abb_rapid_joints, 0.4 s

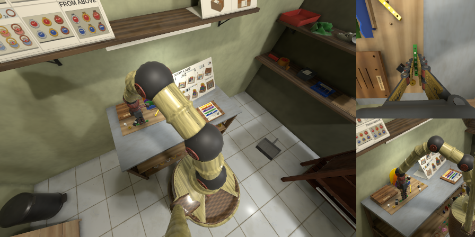R joints -17 22 30 88 0 39 -70, 594 173 63, 1 0 -100, -100 6 -1, 9. Torso joints 191. Base. Camera 38 160 868, 46 -26 -85, -49 -87 0
MoveAbsJ [-16.9,22.2,29.5,88.5,0.2,39.1,-69.7], vmax, fine, tool0;
g_MoveTo 8.8;
Set_torso [190.7];
Set_base [0.0,0.0,0.0];

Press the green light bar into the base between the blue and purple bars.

MoveAbsJ [-16.1,20.4,29.2,89.7,0.3,40.1,-70.0], vmax, fine, tool0;
g_MoveTo 0.0;
